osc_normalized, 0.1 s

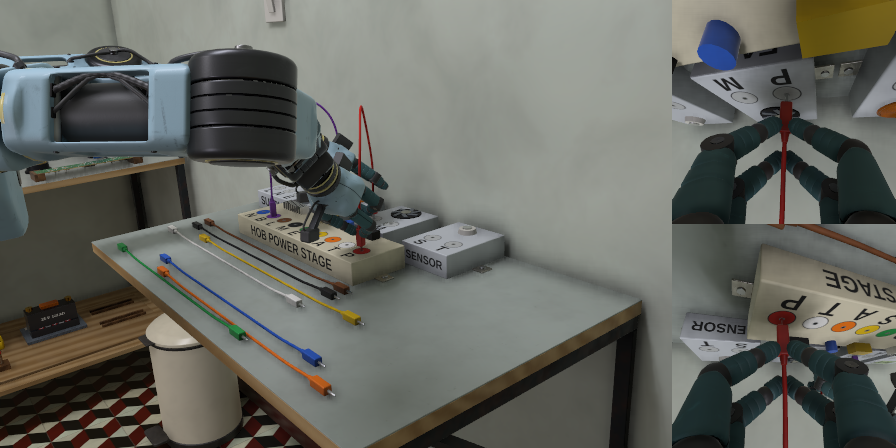R 582 -162 891, 68 28 -68, -34 94 4, 4, tips 19 -10 129, 19 10 130, -19 4 128, -19 -5 128. L 704 -47 891, 73 -21 -65, 26 97 -3, 4, tips 18 11 129, 19 -9 130, -19 -5 130, -19 4 130. Base. Camera -4 -941 1199, 54 78 -30, 81 -58 -7

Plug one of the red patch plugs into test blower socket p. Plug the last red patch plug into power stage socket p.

[0.003, 0.001, -0.027, 0.006, 0.001, 0.001, 1.00, 0.000, 0.000, 0.000, 0.000, 0.000, 0.000, 0.000, 0.000, 0.000, 0.000, 0.000, 0.000, 0.006, 0.000, -0.028, 0.000, 0.000, 0.000, 1.00, 0.000, 0.000, 0.000, 0.000, 0.000, 0.000, 0.000, 0.000, 0.000, 0.000, 0.000, 0.000, 0.000, 0.000, 0.000]
